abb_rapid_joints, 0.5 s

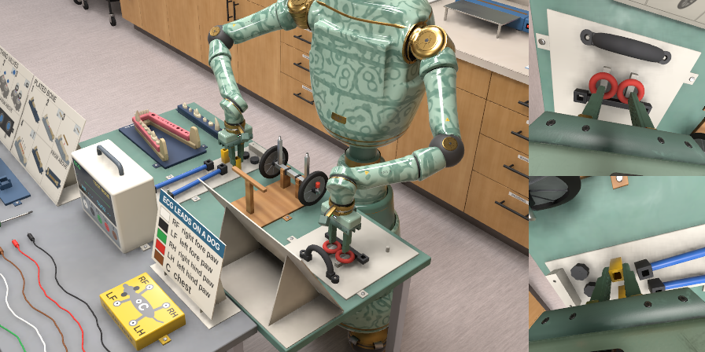R joints 60 54 -94 109 81 -79 1, 361 -262 43, 0 0 -100, 99 -13 0, 21. L joints 45 40 -59 85 85 -99 61, 467 274 51, 0 0 -100, -12 -99 0, 42. Torso joints 410. Base. Camera 1557 1097 1202, -58 -59 -56, -71 71 -2
T_ROB_R: MoveAbsJ [59.9,54.5,-94.4,108.6,81.4,-79.2,1.2], vmax, fine, tool0;
T_ROB_R: g_MoveTo 21.2;
T_ROB_L: MoveAbsJ [45.4,40.2,-59.3,84.8,85.4,-99.1,60.6], vmax, fine, tool0;
T_ROB_L: g_MoveTo 42.4;
Set_torso [409.9];
Set_base [0.0,0.0,0.0];

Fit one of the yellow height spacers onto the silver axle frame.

T_ROB_R: MoveAbsJ [62.4,56.0,-94.0,112.2,84.6,-82.7,3.3], vmax, fine, tool0;
T_ROB_R: g_MoveTo 0.0;
T_ROB_L: MoveAbsJ [45.4,40.3,-59.3,84.9,85.5,-99.0,60.6], vmax, fine, tool0;
Set_base [-0.1,0.0,0.0];
